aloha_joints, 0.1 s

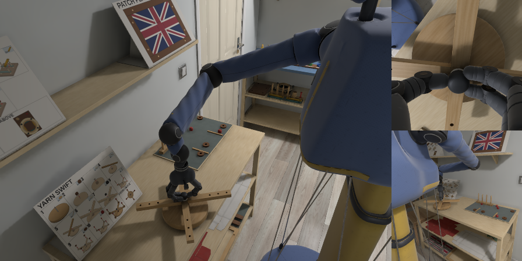R joints 69 7 -95 91 -83 -21 146, 627 149 100, -1 -1 -100, 89 46 -1, 21, tips 0 -23 157, 15 19 159, -15 22 159. Torso joints 942. Base. Camera 282 994 1112, 25 -78 -58, -96 -28 -4
[1.197, 0.125, -1.655, 1.586, -1.453, -0.373, 2.544, 0.14, 0.000, -0.023, 0.157, 0.015, 0.019, 0.159, -0.015, 0.022, 0.159, 0.942, 0.000, 0.000, 0.000]

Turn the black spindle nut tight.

[1.221, 0.122, -1.691, 1.592, -1.424, -0.350, 2.548, 0.13, 0.000, -0.024, 0.157, 0.015, 0.019, 0.159, -0.015, 0.022, 0.159, 0.942, 0.000, 0.000, 0.000]
